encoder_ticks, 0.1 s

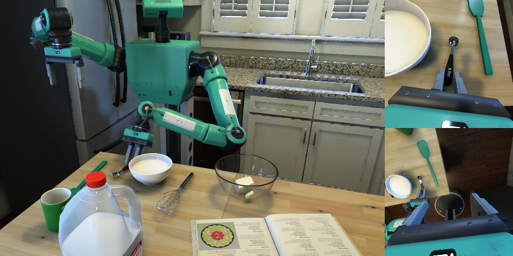R joints 116 22 -97 76 113 -100 54, 644 -102 322, 0 0 -100, 0 -100 0, 110. L joints 47 29 -57 117 27 -94 57, 594 95 18, 57 -6 -82, -10 -99 1, 21. Torso joints 638. Camera 1497 642 591, -88 -29 -38, -32 95 1
3373,2303,950,2908,3330,915,2660,110,2578,2377,1402,3378,2356,975,2698,21,638

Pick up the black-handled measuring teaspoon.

3373,2303,950,2908,3330,915,2660,110,2592,2377,1413,3384,2378,956,2689,0,638
